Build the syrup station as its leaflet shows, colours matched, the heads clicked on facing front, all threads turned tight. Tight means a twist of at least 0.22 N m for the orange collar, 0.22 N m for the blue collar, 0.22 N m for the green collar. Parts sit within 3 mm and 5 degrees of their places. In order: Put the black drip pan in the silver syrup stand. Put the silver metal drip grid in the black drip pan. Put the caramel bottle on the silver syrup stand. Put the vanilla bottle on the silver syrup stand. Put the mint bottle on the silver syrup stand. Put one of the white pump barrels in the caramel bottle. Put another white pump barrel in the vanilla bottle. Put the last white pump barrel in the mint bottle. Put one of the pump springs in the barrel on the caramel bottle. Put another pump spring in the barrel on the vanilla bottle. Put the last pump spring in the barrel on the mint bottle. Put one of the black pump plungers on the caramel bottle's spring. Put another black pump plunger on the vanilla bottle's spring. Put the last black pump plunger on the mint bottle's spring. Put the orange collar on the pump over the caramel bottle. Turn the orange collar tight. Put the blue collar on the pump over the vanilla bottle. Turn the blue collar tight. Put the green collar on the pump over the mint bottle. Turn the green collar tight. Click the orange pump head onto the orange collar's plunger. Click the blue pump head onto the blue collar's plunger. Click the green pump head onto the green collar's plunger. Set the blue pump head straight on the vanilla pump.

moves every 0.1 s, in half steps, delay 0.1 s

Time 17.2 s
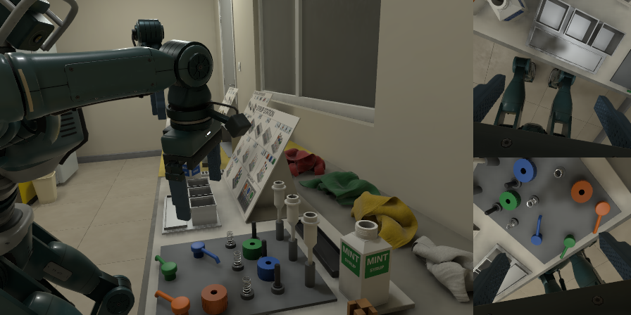C515 R483549374499598522462520410110e425505316 L444527468500600500536500407110e415489535

R518514511510528512500e520542507
R517514519510528514500e524542509
R519512525510526514500e530538515 Le500498498
R521508529506524514500e535530519
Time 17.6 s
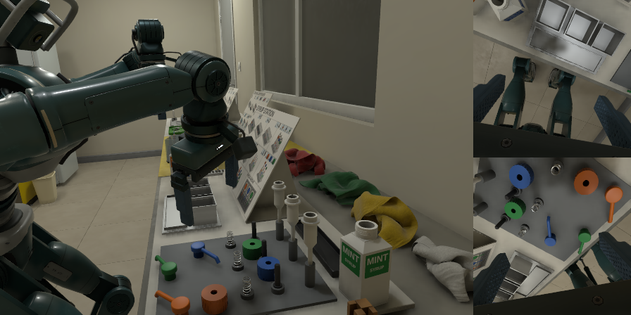C515 R487552376495595531441522423110e429515318 L444527468499600500536500407110e415489535

R523504535504522514500e543522523
R523502539502520514500e545514527
R523496539498518512500e545510529
R523490539494516512500e545500531
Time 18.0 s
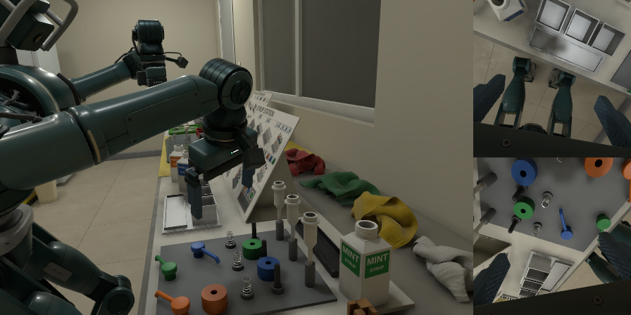C515 R492554383490593536426517435110e437520323 L444528468499600500536500407110e415489535

R523486539492516510500e547492535
R523482537490516508500e539486531
R523480533490516506500e539480533
R523476529488516504500e535474531
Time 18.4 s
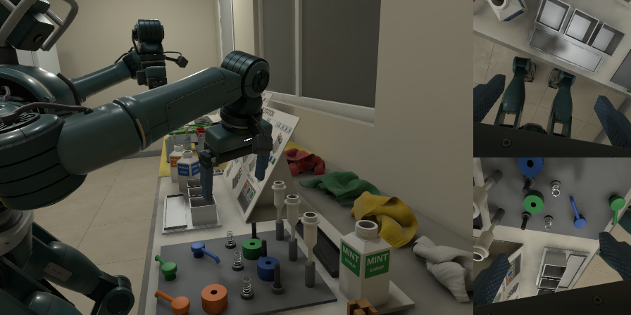C515 R496551392487594531417507444110e447519330 L445527468499600500536500407110e415489535

R521472525484516502500e531468533 Le500500500
R521468521484516500500e527464531 Le500500500
R520466517484516498500e525462531
R518466513484516498500e517458527
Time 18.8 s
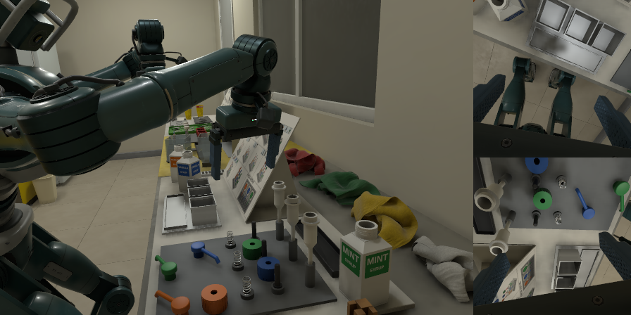C515 R501545397488597523411500455110e454512337 L444527468499600500536500407110e415489535

R518466509484516496500e515456526
R518464505484516494500e509460522
R516464502486516494500e507462520
R512468500488516494500e507470518
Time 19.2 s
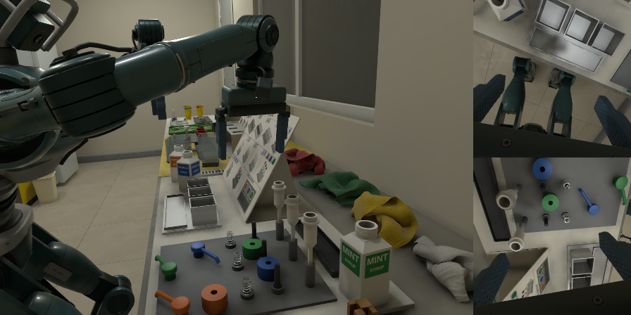C515 R505537399493599512406497466110e458503343 L445527468499600500536500407110e415489535

R512470498488514494500e504470516
R510474498490512496500e502472514
R508476498492510496500e500478510
R506482498494508496500e500482508
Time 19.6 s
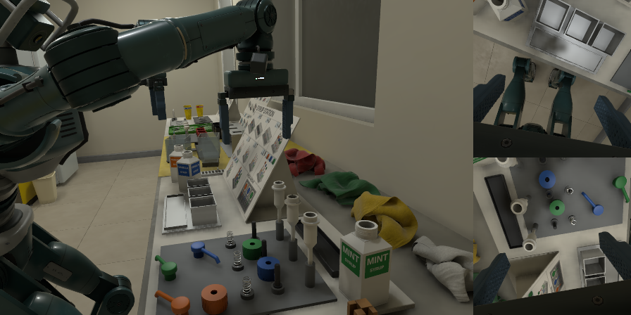C515 R508530399497600504403498477110e459496347 L444527468499600500536500407110e415489535

R504486498496506496500e498486504
R502492498
hold
hold
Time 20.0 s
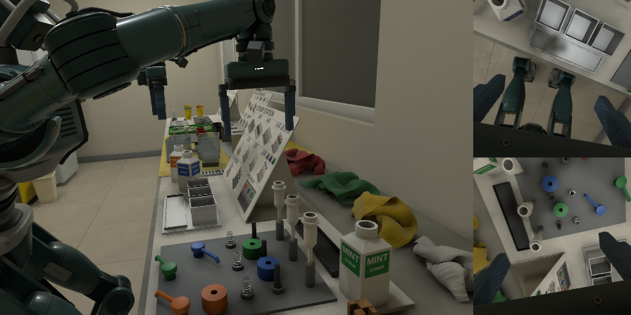C515 R509527399500600500402500482110e459493348 L444527468499600500536500407110e415489535

R520504505498522500460 L489504528e477490525
R540510507500546500460 L474508557e454490553
R554518512500566500460 L461512589e438508576
R562524510500584498460 L455516609e421524590
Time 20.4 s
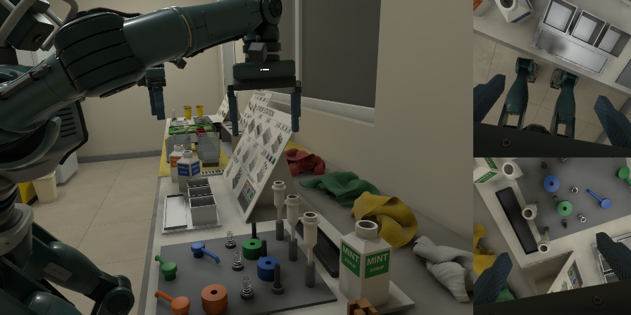C515 R513528399500600500400500498099e460493351 L442528474500600500536500407110e410488541

R560526514500592496460 L451518619e407532589
R554526518500594496460 L446520620e396536583
R547526523500596498460 L446518623
R543524527500596498461 L448518623
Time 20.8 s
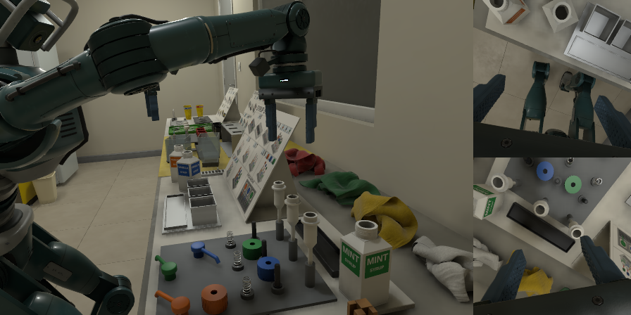C515 R526533402500600500421500561063e465494362 L431532499500600500536500407110e390495560

R539524533500596496500 L450518621
R533524537500596496500 L451516615
R529526539500596498500 L459514593
R525528541500596498500 L472510567502500500500
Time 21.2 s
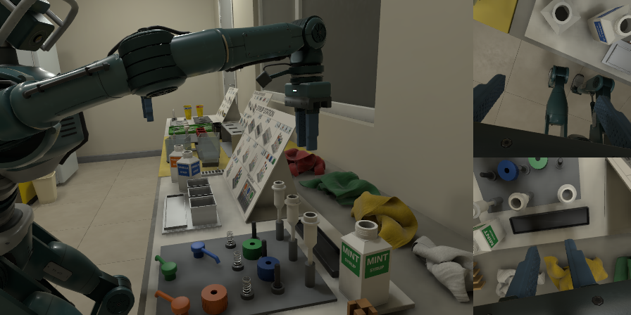C515 R535539409500600500483500598027e470496375 L420536525500600499536500407110e364504571

R521534539500596498500 L487504536
R517540537500594496500
R513548534500594496500 L500500500
R509556530500596498500 L500500500500500500500
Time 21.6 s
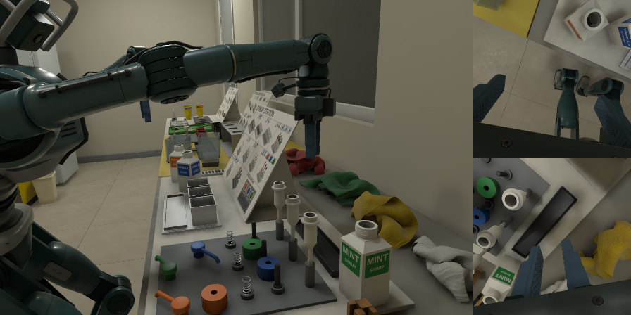C515 R539546418500600499553501585024e472500389 L416537535500600500535500407110e355507572

R507568522502596498500
R504580514500590498500
R502600506500560498500
R500610502500526498500
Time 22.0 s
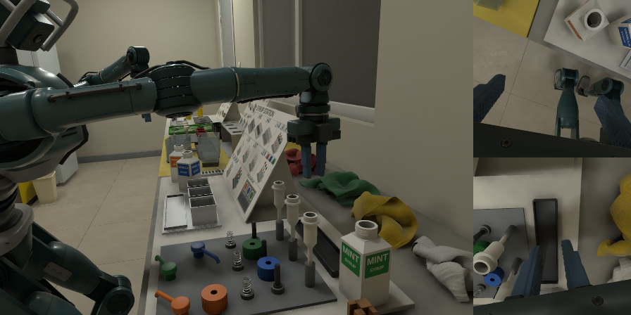C515 R541561423499600499595501530024e472508395 L416537535500600500535500406110e355507572

R498596498
R498570500
R500536502 L500500500
hold
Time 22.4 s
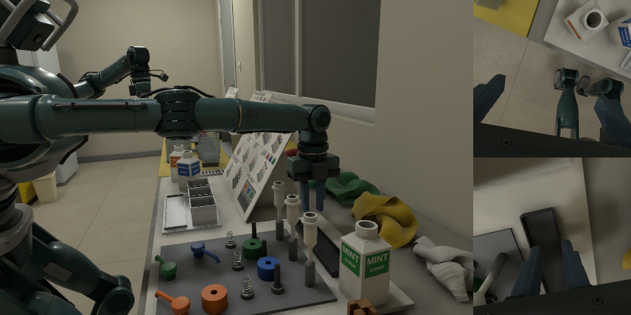C515 R541581423500600499598500518024e473518395 L416537535500600500535500407110e355507572

hold
hold
hold
R510512496
R514516494500502500500e484534582
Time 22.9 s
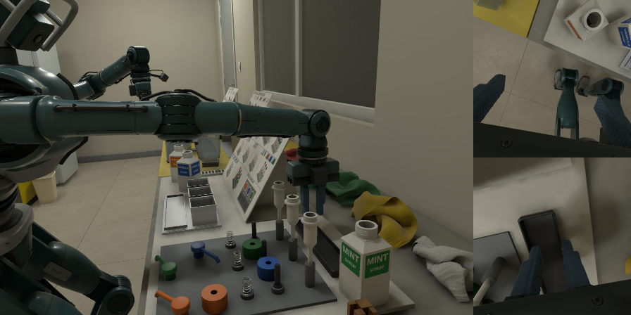C515 R541582423500600499598500518024e472519396 L416537535500600500535500407110e355507572

R506512498e484526570
Re493510526
hold
R500500498500500500500
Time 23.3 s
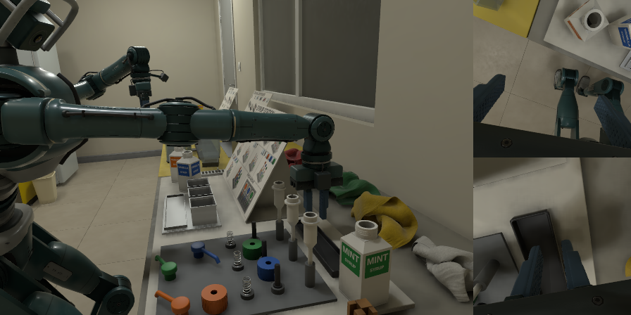C515 R543585423500600500598500518024e470523407 L416537535500600500535500407110e355507572

hold
R502500500500500500476
R506506500502500494500e513494452
R508512500502500490500e516492418 Le500500500
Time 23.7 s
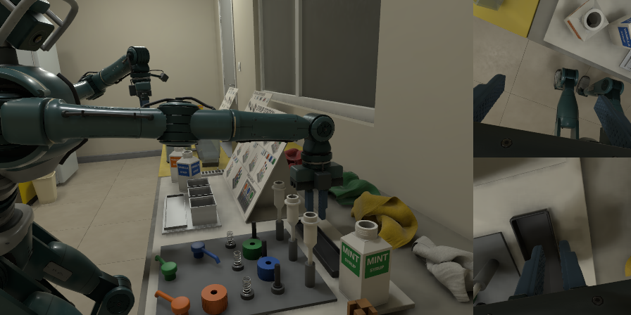C515 R543585423500600499598500518014e470523407 L416537535500600500535500407110e355507572

R506514500504500488500
R502524502
R502526502502498496500
R498526502
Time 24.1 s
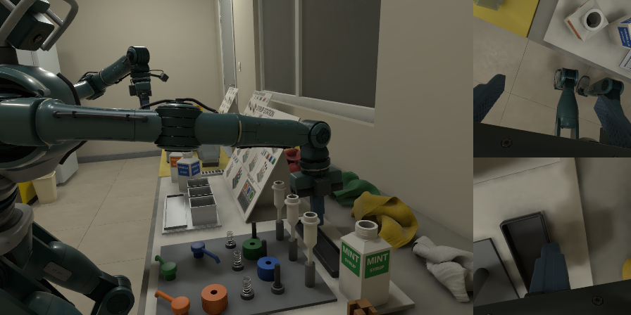C515 R545589423507600501598493518000e472523394 L416537535500600500536500407110e355507572

hold
R498508498
R498494498
R500460498
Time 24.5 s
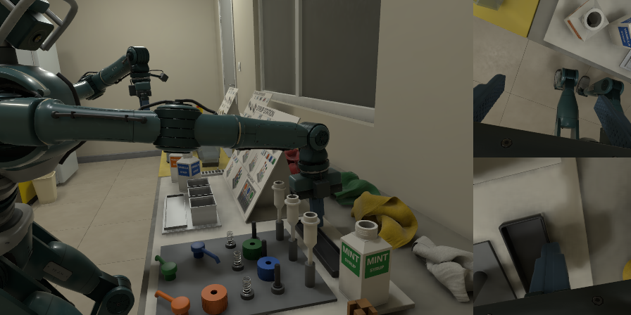C515 R545589423507600502598492518000e472524393 L416537535500600500535500407110e355507572

R502418498
R500392500
R500384500
R490384500500498502500
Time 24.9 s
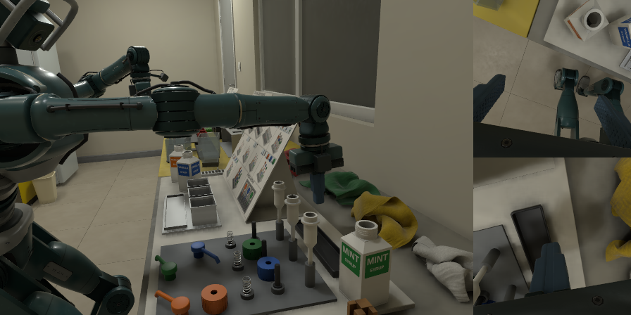C515 R544571422507600502598493518000e473516390 L416537535500600500536500407110e355507572

R478386499500494502500
R458398497500484502500
R434416496500472504500
R412440497498456504500
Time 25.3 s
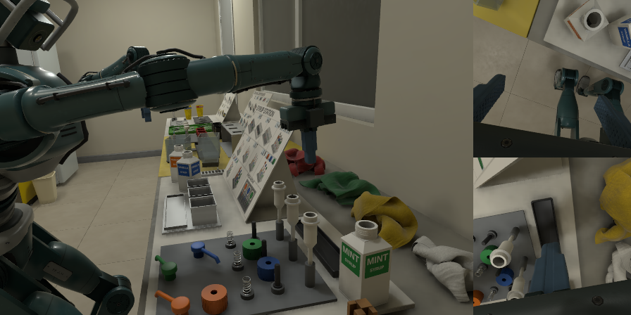C515 R537548422506600502596494527000e472503383 L416537535500600500535500407110e355507572

R394460499498440502500
R380478503500426504500
R370492506498414504500e474494427
R364502514498404504500
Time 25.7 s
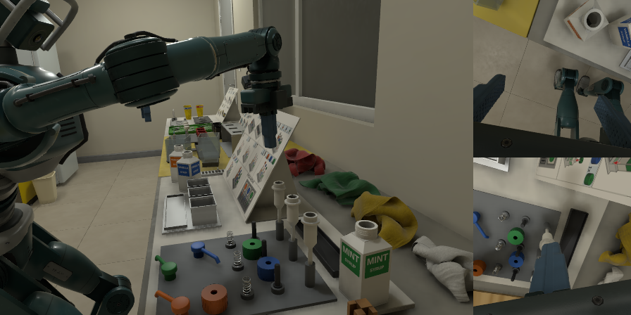C515 R513540422503600503572495569000e468498364 L416537534500600500535500407110e355507572

R359510518498398504500
R363516522498392504500
R367522526498390502500
R375530532498388502500
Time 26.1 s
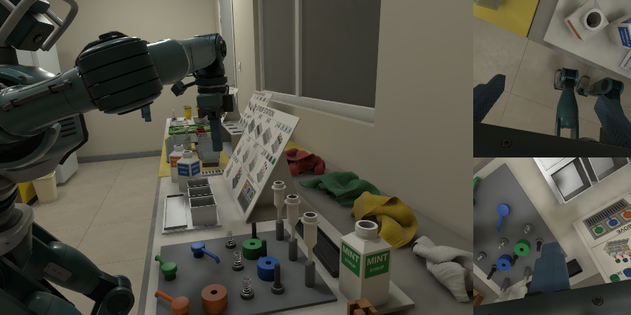C515 R483542426501600502503498600000e464499354 L416537534500600500536500407110e355507572

R385540535498388502500e511510520
R401550533498388502500e515512530
R413558534498388500500e519518539
R429564532498390500500
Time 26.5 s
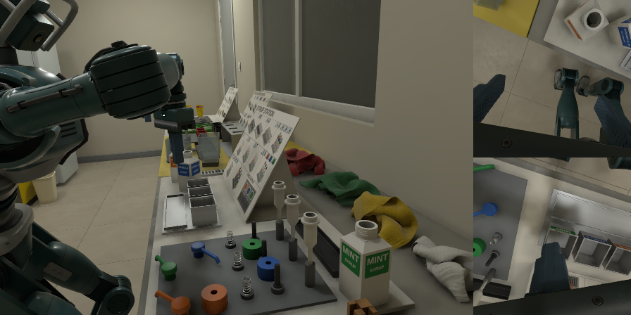C515 R460551433500600501427500568000e466501357 L416537535500600500535500407110e355507572

R445568530500394500500e521548543
R463572529502406502500e517554535
R477576523500424500500e513546528
R489576518500448500500e507538522
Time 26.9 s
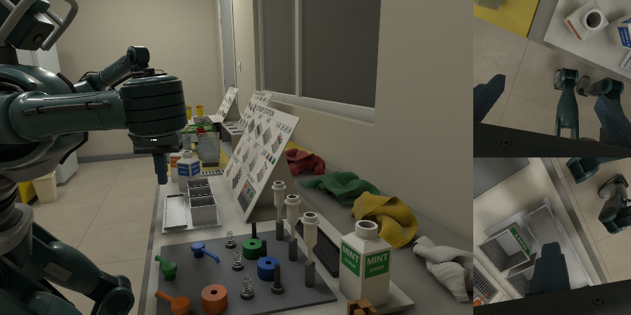C515 R450567439500600500400500500000e470510366 L416537534500600500535500406110e355507572

R500574510500472500500
R504562504502488500500
R504546502
R504526502
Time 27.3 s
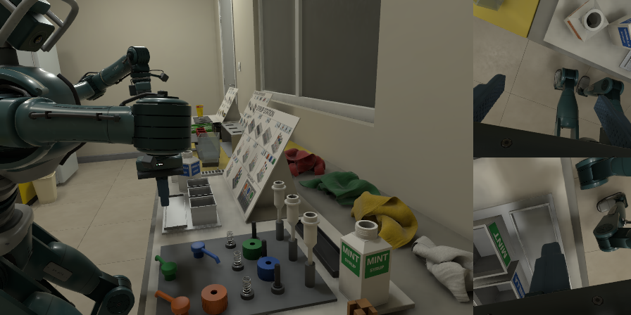C515 R450582441500600500402500480000e471518370 L416537535500600500536500407110e355507572

R502510500
hold
hold
hold
R500480500
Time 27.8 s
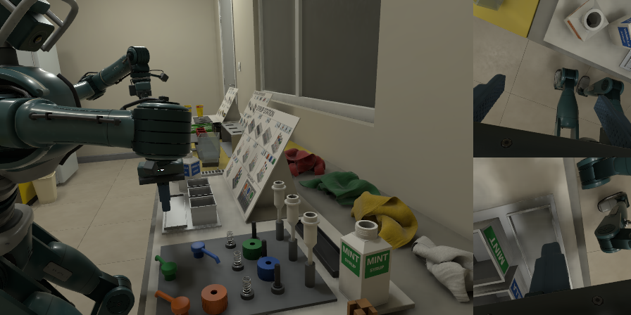C515 R450584441500600501402500481000e471520370 L416537534500600500535500407110e355507572

R502456500500504500500
R506424500498520500500
R514398498498538502524
R528384495500552502500e495440482
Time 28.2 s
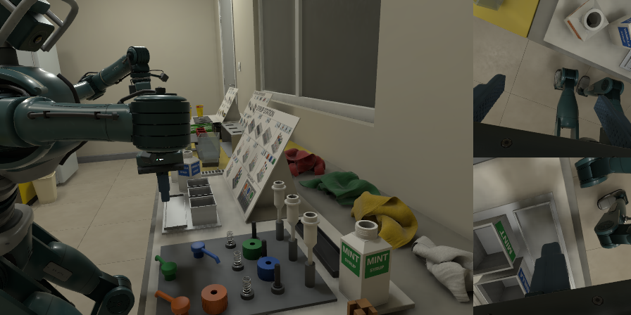C515 R451574441500600500401500487000e471516369 L416537534500600500535500407110e355507572

R544384491500560502500e491440480
R560390488500566502500e487442482
R574398486500572502500
R587410482500576502500
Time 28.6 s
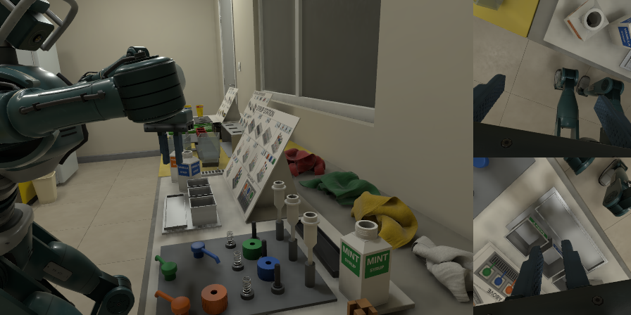C515 R460549439499600501405499531024e469503365 L416537535500600500535500407110e355507572

R597422481500580502500
R609438479500582500500
R617454477500584500500
R623472478500584500500
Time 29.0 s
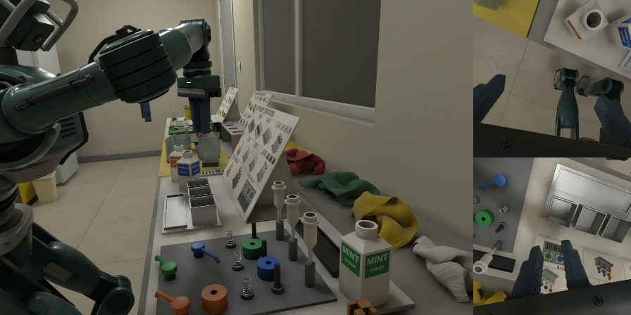C515 R480531435498600503439497579024e467496364 L416537535500600500535500407110e355507572

R627488478500586498500
R627508476500586498500
R625526476500586498500
R619550477500584498500
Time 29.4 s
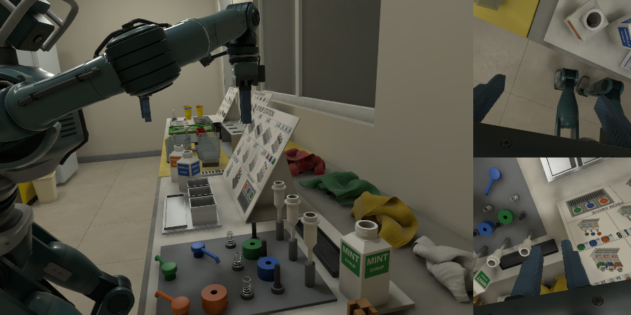C515 R507527430499600504500496600024e468494369 L416537535500600500535500407110e355507572

R611570479500582496500
R599588481500580496500
R583602482500576496500
R566614488500572496500
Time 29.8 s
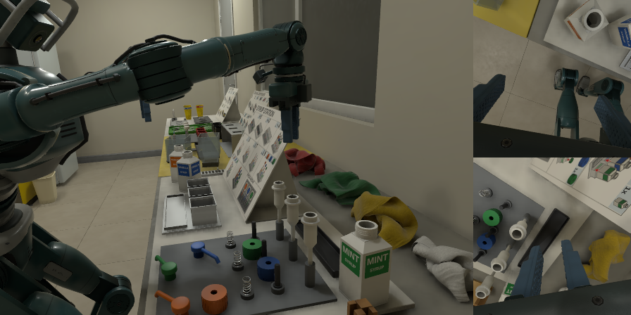C515 R531540425502600505560495580024e471500379 L416537535500600500535500407110e355507572

R550624491500568496500
R536628493498560496500
R522624495498552496500
R512600500500540496500
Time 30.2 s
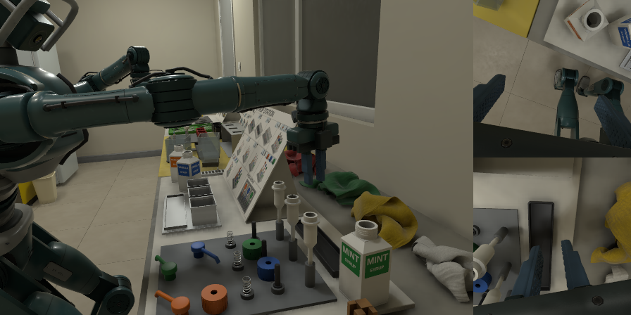C515 R543565423505600503592494539024e473512388 L416537535500600500535500407110e355507572

R504572500500526498500
R500538500500512498500
hold
hold
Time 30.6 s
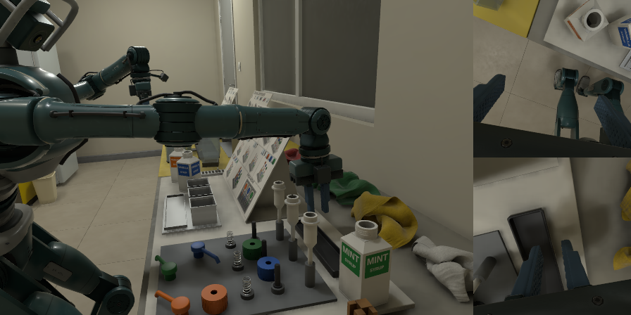C515 R544581423507600502598493518024e473520391 L416537535500600500535500407110e355507572

R500500500500500500500
R502504500
R500516500
R498532500
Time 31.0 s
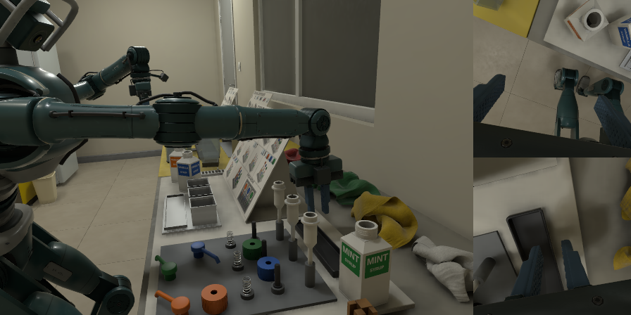C515 R545582422507600502598493518024e473520391 L416537535500600500535500407110e355507572

R498544500
R500548500498500500476
R500530500
R500510500500500500500
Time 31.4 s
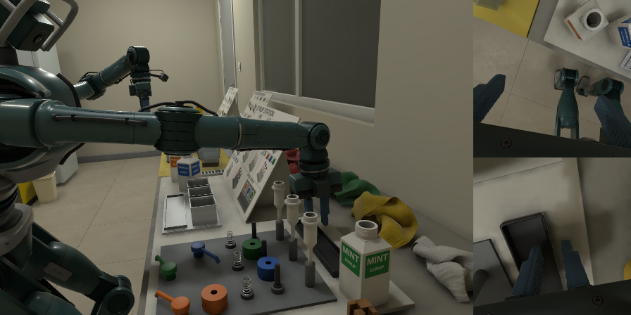C515 R544590422507600501598493518022e472525394 L416537534500600500535500407110e355507572

hold
hold
hold
R500500500
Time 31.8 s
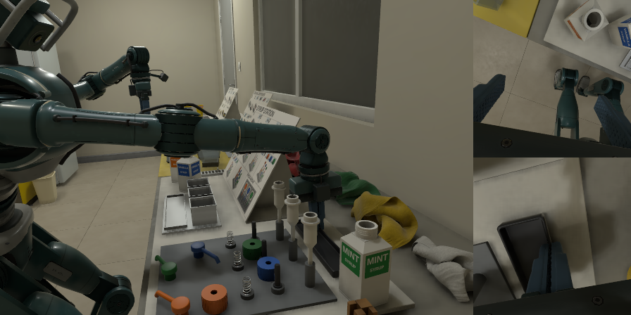C515 R544591422507600501598493518002e472525394 L416537535500600500535500407110e355507572

R500490502
R502474500
R502438500
R500408500
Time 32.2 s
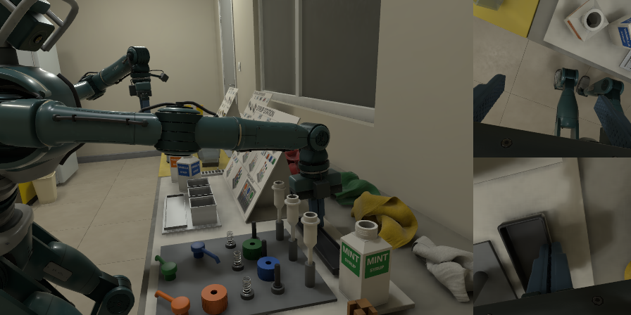C515 R545589422507600501598493518001e472524393 L416537535500600500535500407110e355507572

R500390500
R498384498
R486382500500496502500e498434484
R472388499500490502500
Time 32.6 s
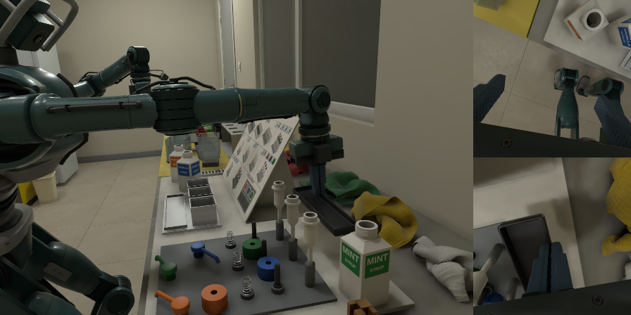C515 R544566422507600501598493518001e473512389 L416537535500600500535500407110e355507572

R450404497498480502500
R428422498500468502500
R406444499500450504500
R390464501498436504500
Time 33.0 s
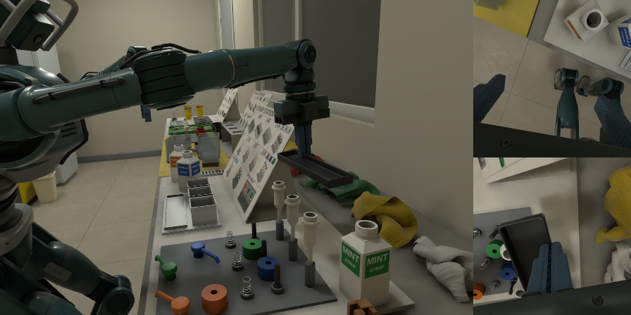C515 R533545422506600502594494533001e471500377 L416537535500600500535500406110e355507572

R376482504498422504500
R366496510498412506500
R363504516498402504500
R361510520498396504500
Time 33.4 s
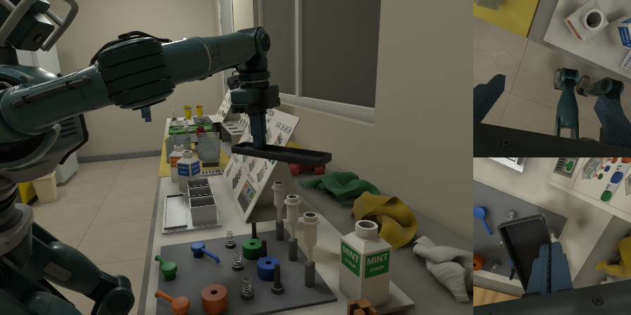C515 R507540423503600503562496579001e466499360 L416537534500600500535500407110e355507572

R363518524498392504500e491504478
R369524528498388504500
R381532531498388502500
R393542535498388500500
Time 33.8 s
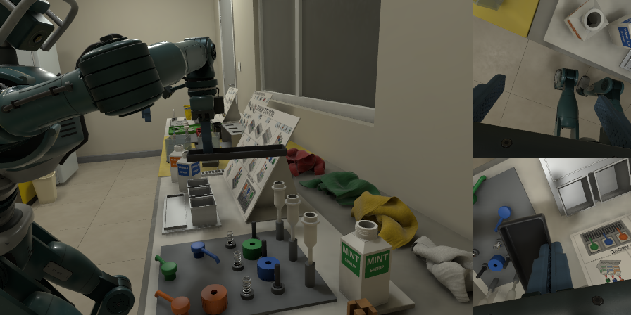C515 R478543427500600502486498599001e464500354 L416537535500600500536500407110e355507572

R405552535498388500500
R417558534498390500500
R435564532500392500500e519528541
R453568531500396500500e517530539
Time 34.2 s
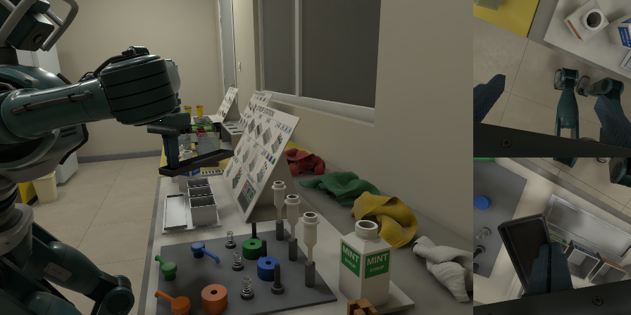C515 R457554435500600500416501555001e468505361 L416537535500600500535500407110e355507572

R469574525500412500500e513534534
R479576521500432500500
R492574516502456500500
R502570508502478500500
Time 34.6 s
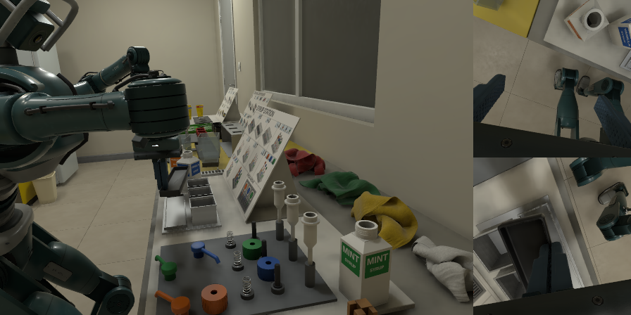C515 R450570440500600499400500491001e471512369 L416537535500600500535500407110e355507572

R506556504500492500500
R504540502500498500500
R502522500
hold
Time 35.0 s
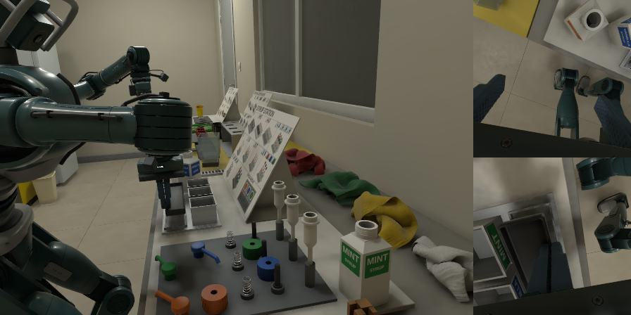C515 R450583441500600500402500481001e471519371 L416537535500600500535500407110e355507572

hold
hold
hold
R494502502502500510500
R490506504501500518500
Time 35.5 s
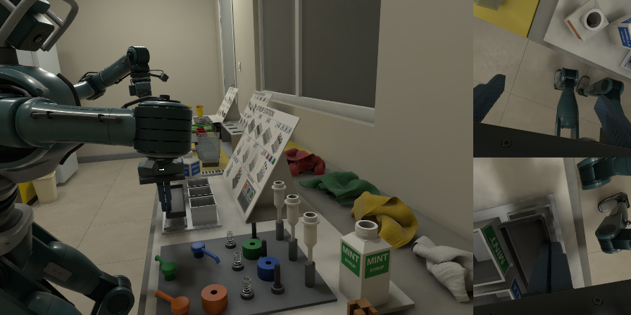C515 R450584441499600500402499481001e471520371 L416537535500600500535500407110e355507572

R494508504501502518500
R496510502502502514500
R498512500502500508500
R500510500
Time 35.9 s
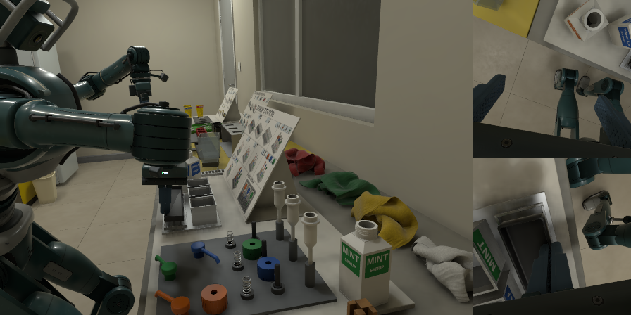C515 R449586442487599501402487482001e470522369 L416537535500600500535500407110e355507572

R506506498
R508504494500500498500
R506506494498500490500
R500510498498500484500
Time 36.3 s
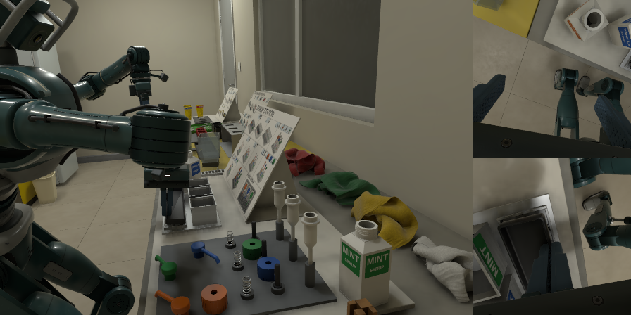C515 R450588441488599501402488481001e470523368 L416537535500600500535500407110e355507572

R498512502499500482500
R498510502498500486500
R498506502
hold
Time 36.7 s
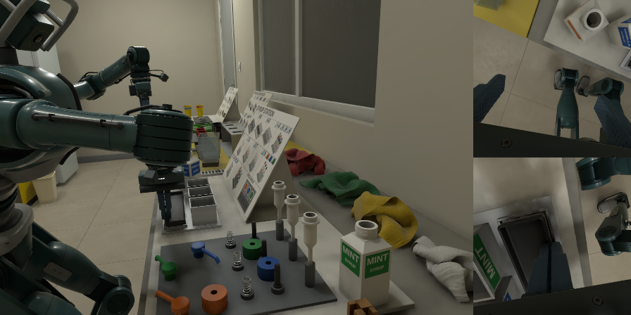C515 R450590441500600500402499482001e471523371 L416537535500600500535500407110e355507572

R498500500
hold
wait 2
R500500502502500498512
hold
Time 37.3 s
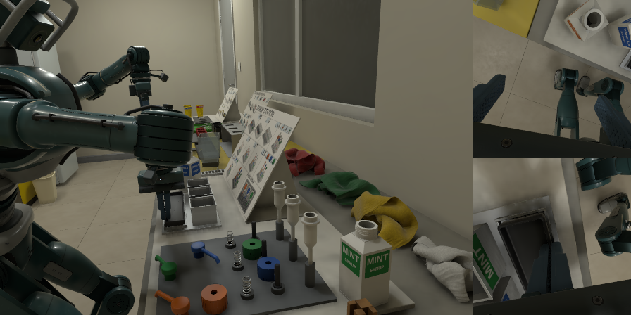C515 R449590441499600500402499482001e471523371 L416537535500600500535500407110e355507572

R500500500500500500500
hold
R500494500 L516504502500492500488
R500480500 L542512507498480502500
